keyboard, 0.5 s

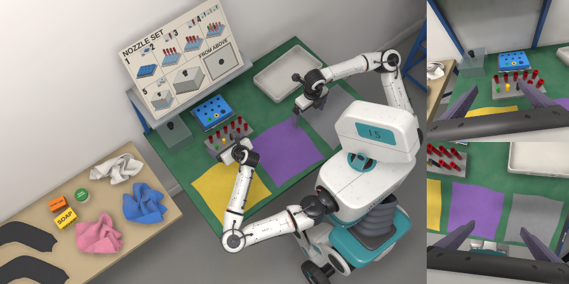R 244 1589 935, 0 100 0, 81 0 58, 128. L -119 1632 851, -45 65 62, 81 0 58, 113. Base. Camera 1763, -8 88 46, 100 9 0

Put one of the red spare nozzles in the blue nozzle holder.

L> a35 f29 w38 x65
